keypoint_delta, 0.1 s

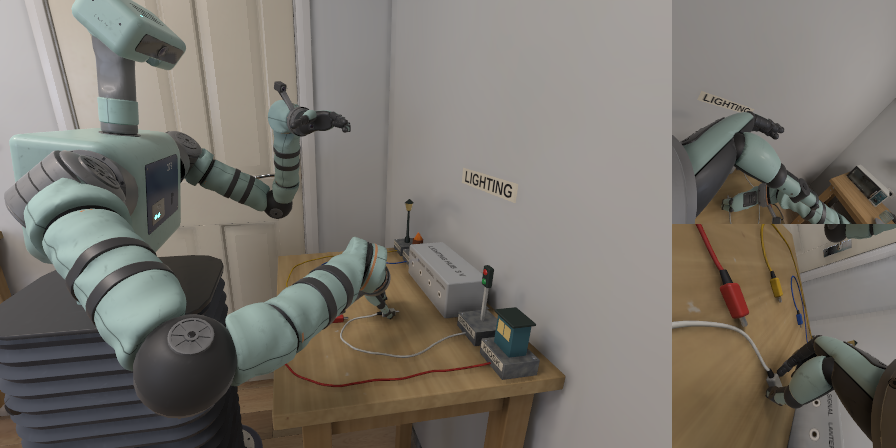R 95 385 602, 47 87 11, -14 -5 99, 10, tips 12 23 104, 13 53 105, 5 37 62. L -33 22 690, -5 14 -99, -100 0 5, 81, tips 13 10 103, 18 -89 104, 3 -89 105. Base. Camera 1248, -1 31 95, 100 2 0

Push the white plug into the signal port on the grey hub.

R500500500500500506501501495t501504500i501495500m500500500 L500500500501500500501500500 B500500500
